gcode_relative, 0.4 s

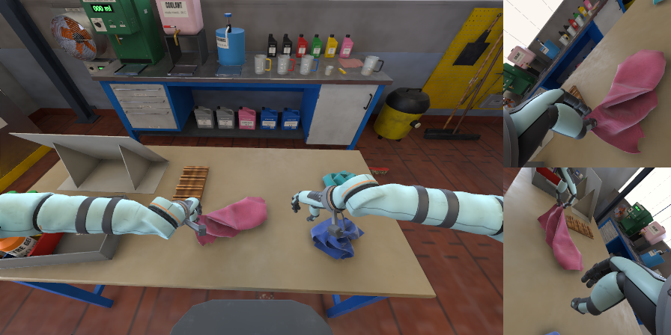R 377 -151 1001, 0 0 -100, 72 69 0, 30, tips 13 18 105, 18 61 105, 3 61 105. L 383 173 960, 0 0 -100, -100 5 0, 0, tips 15 -38 102, 18 -49 106, 5 -45 104. Base. Head 0 45. Camera 86 0 1503, 69 0 -72, 0 -100 0

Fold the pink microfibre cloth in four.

T1 G91 G1 X0.0 Y0.0 Z0.0 A0.0 B0.0 C0.0 S30.2
T2 G91 G1 X-13.7 Y38.2 Z-28.1
